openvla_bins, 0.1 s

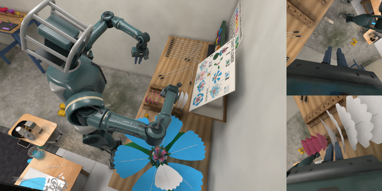R 167 28 1092, 3 26 96, 86 49 -16, 7. L -41 -239 1143, -21 51 83, -96 4 -27, 17. Base. Camera 1877, -3 -59 -81

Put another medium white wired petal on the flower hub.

128 128 128 128 128 128 0 128 128 128 128 128 128 40 128 128 128
